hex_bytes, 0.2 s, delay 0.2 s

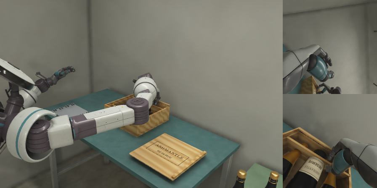R 112 812 1788, 0 100 2, 64 -2 76, 19, tips 21 39 154, 30 77 155, 6 80 155. L -499 619 1898, 82 -38 -42, -38 18 -91, 20, tips 21 -38 153, 30 -78 155, 6 -78 154. Base. Camera 930, 2 38 92, 100 -4 0

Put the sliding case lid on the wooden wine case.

80680F633800800800D84800800800800800800800800800800800800800800800D51800800800800800800800800800800800800
